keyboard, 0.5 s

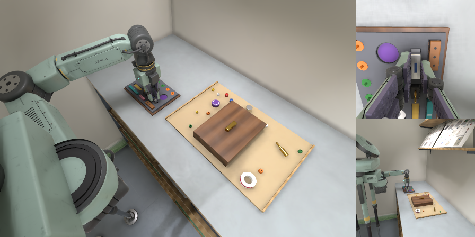R -125 535 503, 0 100 0, -73 0 -68, 13. Base. Camera 587, -3 81 58, 100 3 0

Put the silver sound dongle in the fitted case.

> f10 s1 x13
